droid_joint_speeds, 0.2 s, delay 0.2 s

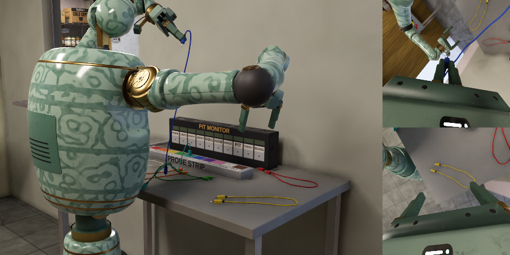R joints 151 86 -132 119 145 -106 -12, 376 -366 1082, 6 29 -96, 98 -21 0, 110. L joints 136 24 -76 112 134 -57 -113, 306 -101 1353, 12 -80 -58, 80 43 -42, 11. Torso joints 328. Base. Camera -683 -1152 1311, 69 70 -18, 71 -70 0

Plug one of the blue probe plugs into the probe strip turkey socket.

[0.01, 0.01, 0.00, 0.00, 0.01, -0.02, 0.01, 0.00, 0.01, -0.01, -0.01, -0.03, 0.05, 0.01, -0.02, 1.00, -0.003, 0.000, 0.000, 0.00]
